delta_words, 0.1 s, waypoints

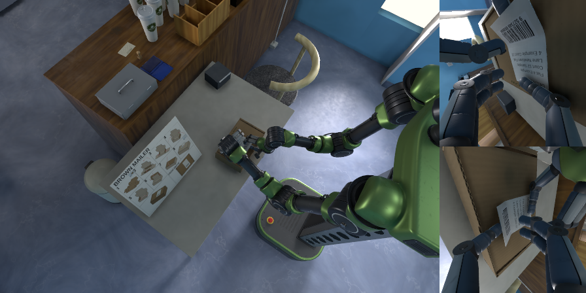R 199 1283 555, -58 72 37, -60 -69 40, 26, tips 0 -24 145, 12 19 147, -12 19 146. L 136 1287 600, 44 59 68, -59 76 -28, 25, tips 0 19 144, 12 -23 147, -12 -23 146. Base. Camera 2170, 3 92 39, 100 -4 0

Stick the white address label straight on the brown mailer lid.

R right 7 down 3 near 6 tipnear 6 tipright 4 open 3t500497499i500502499m500501500 L right 1 down 7 cw 1 open 25t500525504i500500500m500500500 B500500500
